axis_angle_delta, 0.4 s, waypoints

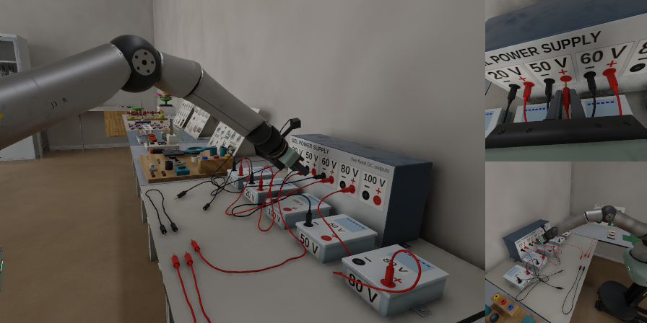R 887 106 125, 79 -4 -61, -17 -97 -15, 13. Base. Camera 236 -508 375, 55 80 -25, 83 -56 3

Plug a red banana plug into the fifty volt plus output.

position: 1.0 -0.3 0.1; rotation: 0.13 0.66 -0.74 0.6; gripper: 0.0
base: 0.0 0.0 0.0
